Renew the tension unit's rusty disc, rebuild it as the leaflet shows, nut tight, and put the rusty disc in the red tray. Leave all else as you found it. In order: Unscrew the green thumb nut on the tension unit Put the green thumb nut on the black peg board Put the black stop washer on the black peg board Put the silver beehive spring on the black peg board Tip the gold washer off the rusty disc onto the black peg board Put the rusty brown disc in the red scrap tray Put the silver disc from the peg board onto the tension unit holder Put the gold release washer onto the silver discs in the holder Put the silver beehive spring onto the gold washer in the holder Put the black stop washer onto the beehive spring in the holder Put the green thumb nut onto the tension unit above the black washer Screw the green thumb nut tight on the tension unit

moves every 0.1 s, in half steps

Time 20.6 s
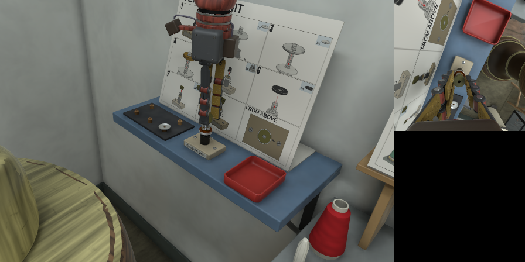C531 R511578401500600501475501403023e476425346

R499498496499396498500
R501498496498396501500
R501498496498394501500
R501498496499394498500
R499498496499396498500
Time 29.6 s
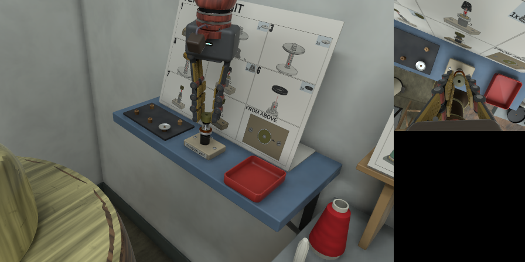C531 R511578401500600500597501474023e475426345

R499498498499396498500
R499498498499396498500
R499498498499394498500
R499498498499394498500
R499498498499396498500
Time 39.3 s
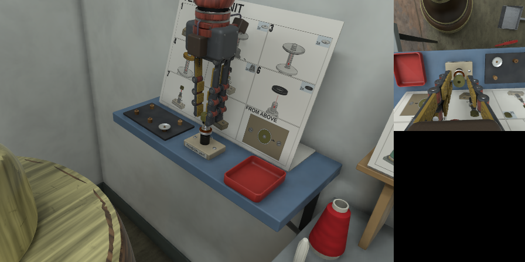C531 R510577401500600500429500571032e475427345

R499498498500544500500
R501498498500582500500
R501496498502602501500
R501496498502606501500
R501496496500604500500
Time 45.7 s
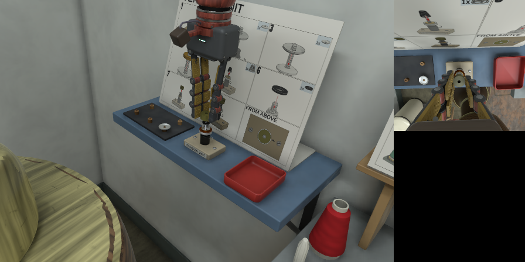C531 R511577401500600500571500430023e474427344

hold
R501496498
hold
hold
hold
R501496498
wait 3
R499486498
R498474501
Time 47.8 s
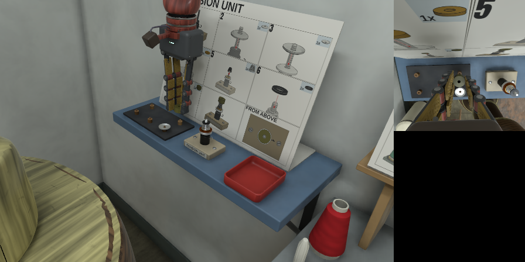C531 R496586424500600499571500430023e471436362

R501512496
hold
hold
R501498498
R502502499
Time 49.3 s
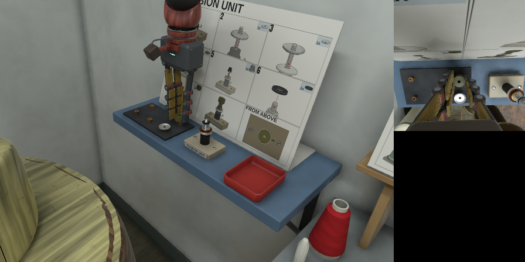C531 R496592424500600500571500430023e472439364

hold
R499496496
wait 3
R501496498500500500514
R501496498500500500509
hold
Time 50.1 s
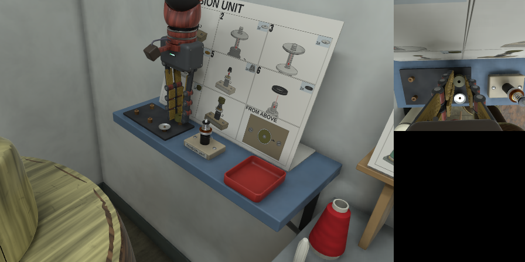C531 R496592424500600500571500430023e472439364

hold
hold
hold
hold
hold
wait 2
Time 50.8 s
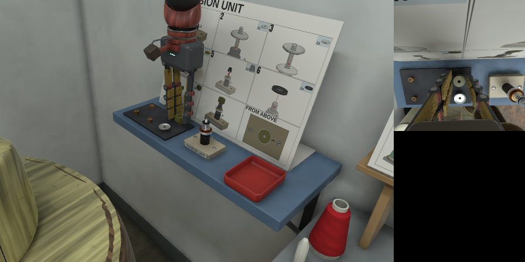C531 R496592424500600500571500430032e472439364

R499484498
R499470498
R501452496
R503442489
R517432473
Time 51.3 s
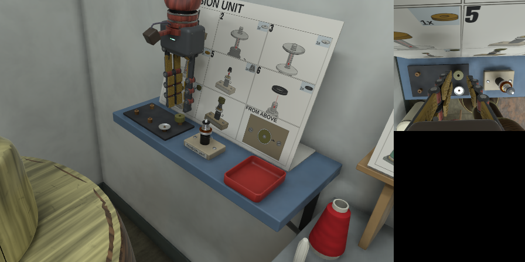C531 R497581423500600500571500430032e470434359

R530430451500500500495
R543444430
R550466416
R550490416498500501505
R544504426
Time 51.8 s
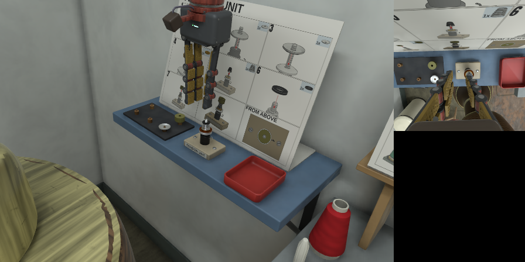C531 R507572406499600501571501430027e472425344

R527524455
R511538480
R503540495
R499530498
R499514498
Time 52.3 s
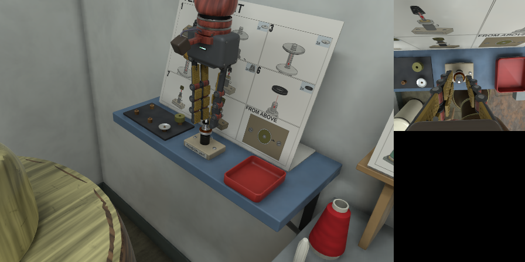C531 R511581401499600500571500430027e476428346

hold
hold
R499496498500500500484
R499498498
hold
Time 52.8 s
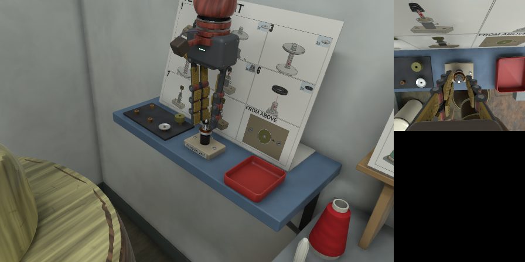C531 R511581401500600500571500430027e476429346

hold
hold
hold
hold
hold
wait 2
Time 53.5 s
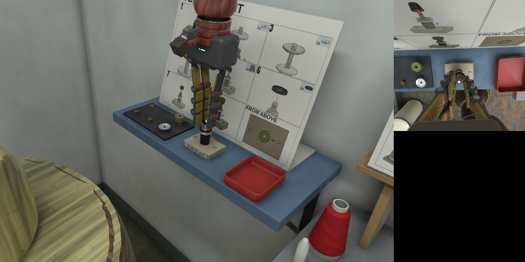C531 R511581401500600500571500430015e476429346

R501484498
R501470498
R499458498
R492454502
R468462521
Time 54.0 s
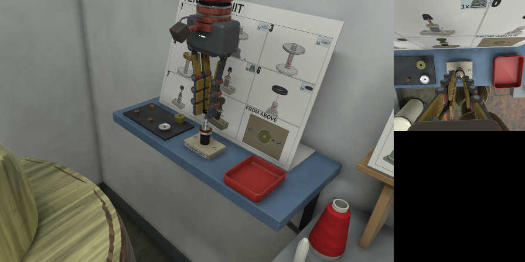C531 R510574401500600500571500430015e473425342

R442480540
R426496555
R419506561
R415510562
R417514560
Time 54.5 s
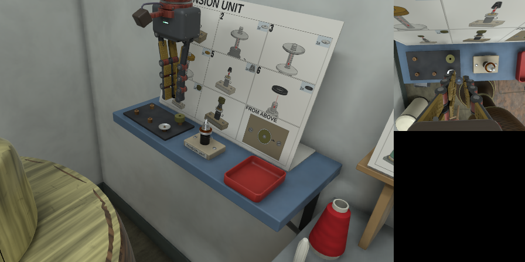C531 R491573415501600499571499430015e465426349

R425528553
R435548544e486532562
R460560527e497538559
R483562513e505538548
R496550499e509534535
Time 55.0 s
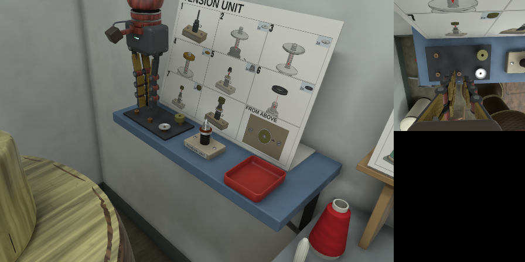C531 R477584425501600499571499430015e462434362

R501532496e509524525
R501514496e506514515
Re503510510
hold
hold
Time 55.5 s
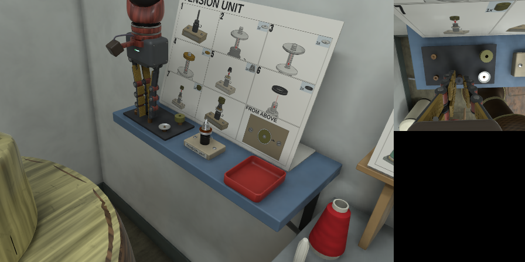C531 R477591426500600500571500430015e462437365

R501498498
R503502497
R503504497
R501504498
R501504498
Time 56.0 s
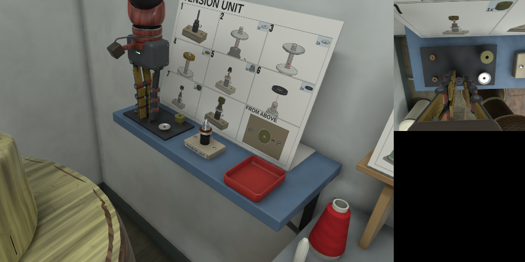C531 R478592426500600500571500430015e463437366

R501504496
R501502498
R499500498
R499500498
R501502498
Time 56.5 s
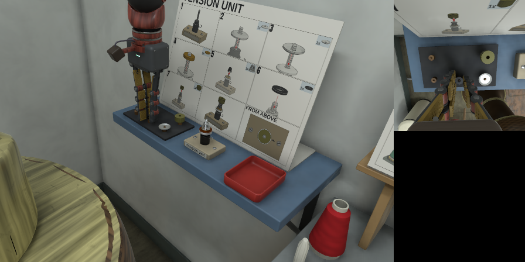C531 R478594425500600500571500430015e463438366

R501502498
hold
hold
R499496498500500500514
R499496498500500500509
hold
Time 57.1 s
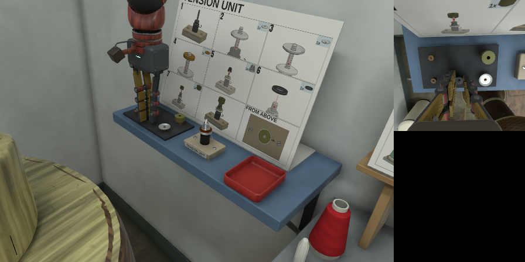C531 R478594425500600500571500430015e463439367

hold
hold
hold
hold
hold
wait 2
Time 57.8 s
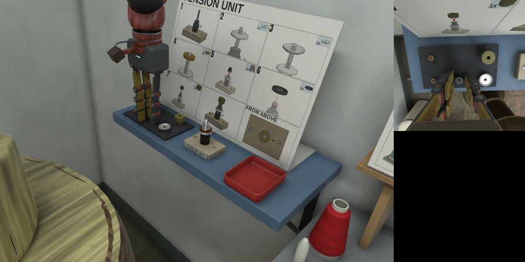C531 R478594426500600500571500430024e463439367

R501482498
R501468498
R501454498
R502448493
R513434486
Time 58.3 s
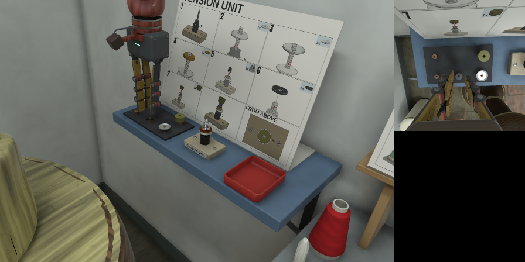C531 R478586425500600500571500430024e462434362

R529426476
R555436458
R575458441
R586476434
R588484433
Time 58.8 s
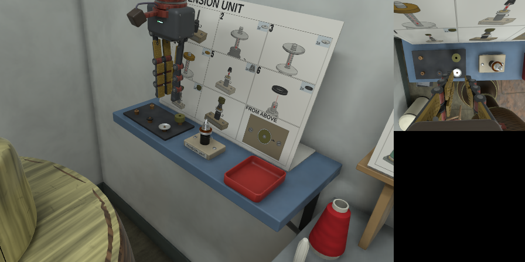C531 R493573414499600500571501430024e466426348

R588486433
R582492435
R559512451
R535536470
R515548486
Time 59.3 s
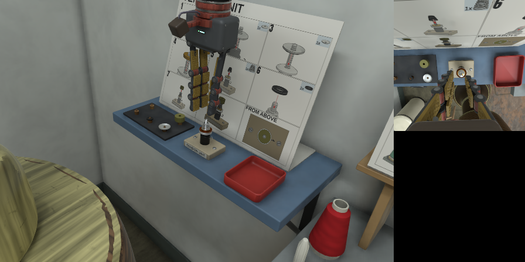C531 R510575401499600500571501430024e474426343

R505546497
R499536498
R499528496
R499516496
hold
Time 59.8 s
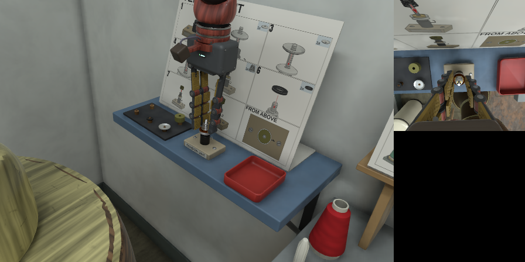C531 R511584401500600500571500430024e477430348

hold
R501498498
R501494498500500500490
hold
R499494496
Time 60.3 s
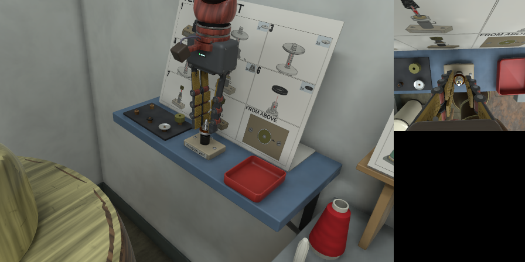C531 R511584401500600500571500430024e477430348

hold
hold
hold
hold
hold
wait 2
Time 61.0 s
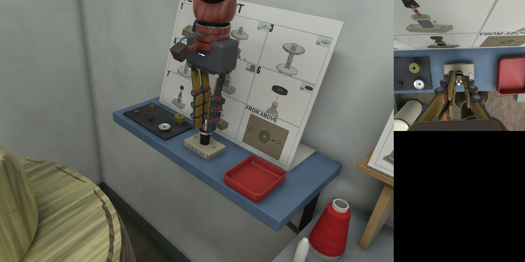C531 R511583401500600500571500430016e477430348

R501482498
R501468498
R499456498
R496454501
R483454515
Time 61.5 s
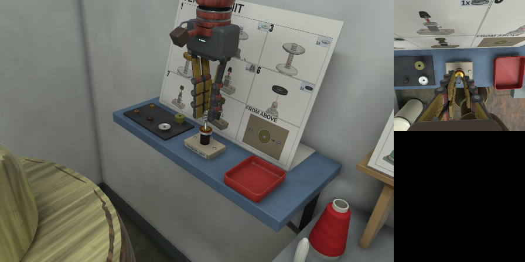C531 R511576401500600500571500430016e474426344

R467460532
R444478554
R427498567
R421508575501500502500
R421508577
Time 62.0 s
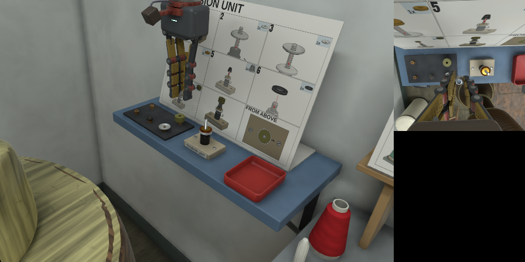C531 R498571413501600499571499430016e467426350

R421506575
R420508573
R424516572
R429530567
R449550549
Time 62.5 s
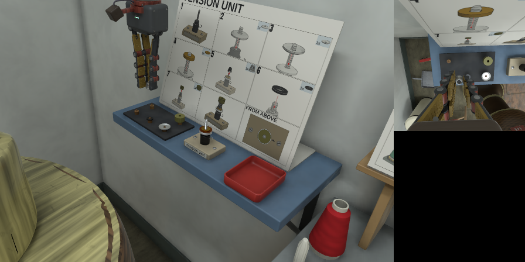C531 R475577436501600499571499430016e459433363

R470566529
R488566509
R498554499
R501542496
R501532496
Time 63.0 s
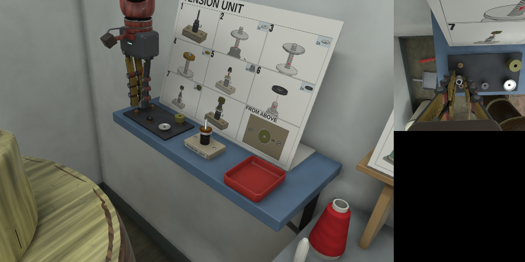C531 R471592440500600499571500430016e459442373

R501518498
R501504498
R501498498502500499497
hold
hold
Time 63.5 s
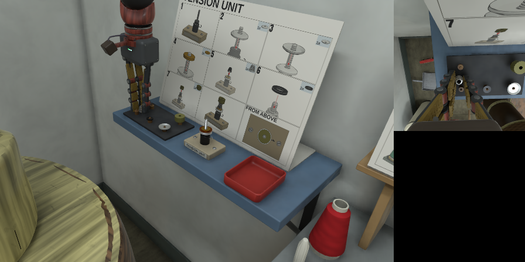C531 R471595440500600500571500430016e459444374

R499498498
hold
hold
R499498498500500500511
hold
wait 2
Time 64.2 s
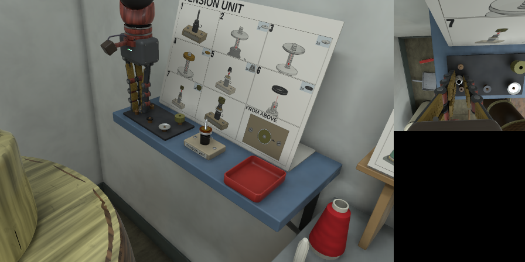C531 R471595440500600500571500430018e459444374

hold
hold
hold
hold
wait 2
R501484498
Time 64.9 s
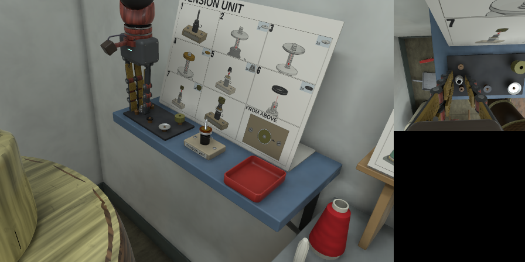C531 R471595440500600500571500430027e459444374

R501470498501500502500
R501456498502500501500
R500448494
R506438490
R514430484501500502500
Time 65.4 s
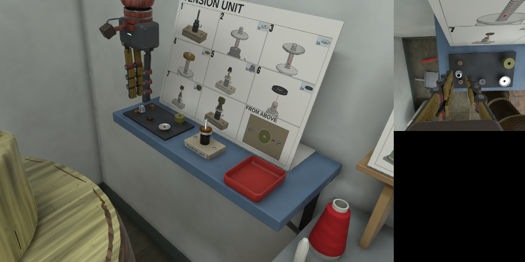C531 R471586439499600501571501430027e459437368

R536436464
R559450443501500502509
R572468429501500502500
R575482424501500502500
R575490424
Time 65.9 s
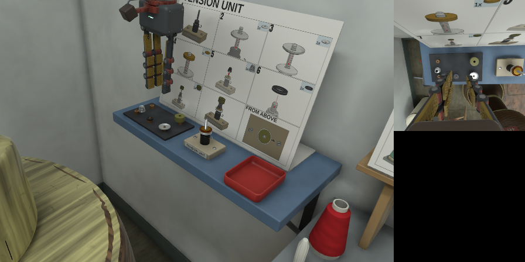C531 R486573425497600502571504430033e464428354

R575490424500500500500
R575488424
R575488424502500499500
R572496427
R563506435
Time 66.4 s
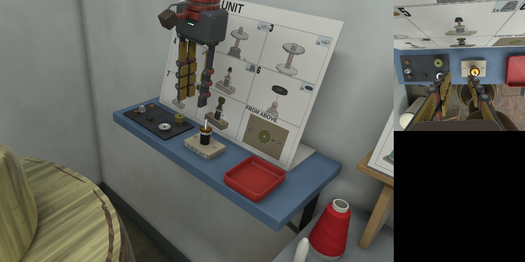C531 R506571406496600505571506430036e472424342

R542524458498500501500
R520540482500500500500
R505548497
R498544499500500500500
R498534499
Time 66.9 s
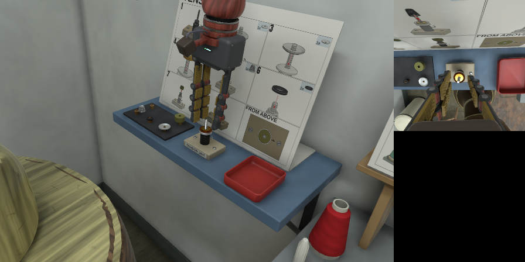C531 R511581401495600504571507430036e478429345

R499526496
R499514496
hold
hold
R501496498502500499487
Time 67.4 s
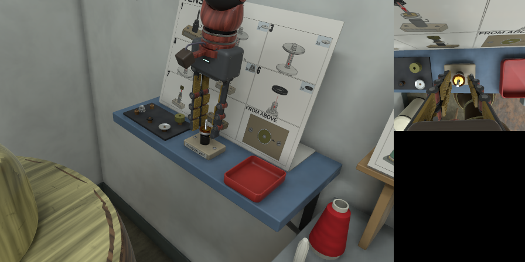C531 R511585400495600504571507430036e479431347

hold
hold
R499498498
hold
hold
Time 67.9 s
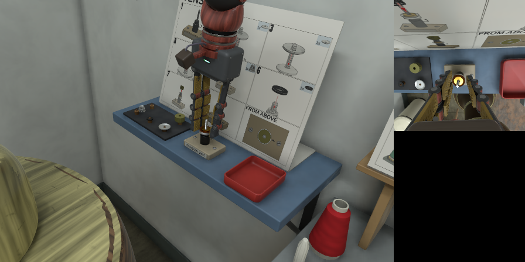C531 R511585400495600505571507430028e479431347

hold
hold
hold
R501494498500500500496
R501490498
R501486498
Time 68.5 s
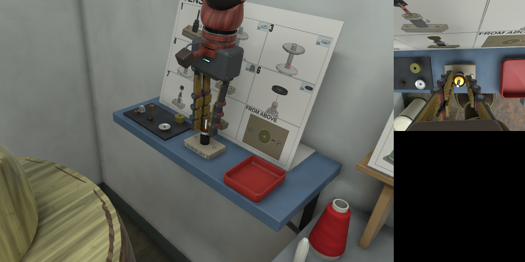C531 R511585400495600505571507430026e479431346

R501486498
R501486498
R501486498
hold
hold
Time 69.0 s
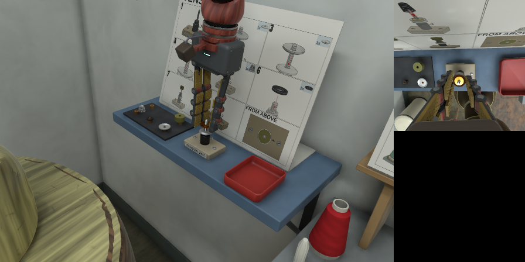C531 R511582400495600505571507430026e478429345

hold
R499486498495500495500
R498472499491500490500
R498460501499498488500
R496456501508494490500
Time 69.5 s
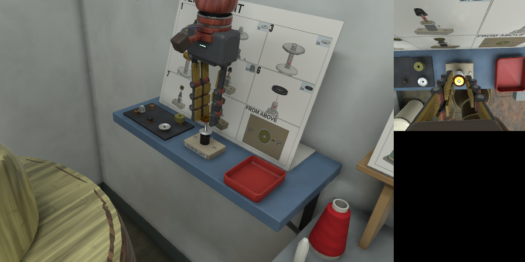C531 R511578401501600502572501430026e474427344

R489454513514490490500
R477462529514484490500
R460480552514478490500
R446500570514474492500
R438508579516472491500e482510532
